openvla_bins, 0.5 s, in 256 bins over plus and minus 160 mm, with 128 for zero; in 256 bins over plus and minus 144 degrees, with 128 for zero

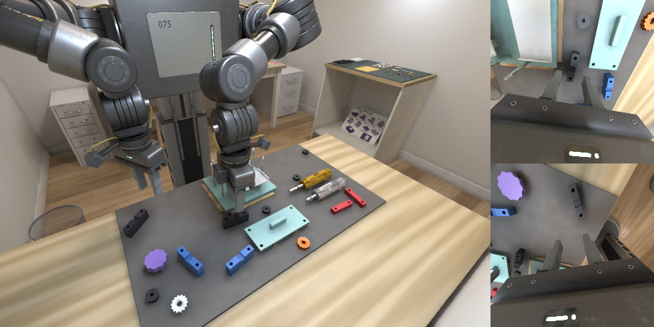R -237 58 558, -1 80 60, -90 -27 34, 40. L -24 90 554, -1 80 59, 42 54 -73, 40. Base. Camera 497, 1 -80 -59

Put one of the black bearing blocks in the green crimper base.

100 153 118 128 124 125 92 128 129 128 128 128 128 92 128 128 128
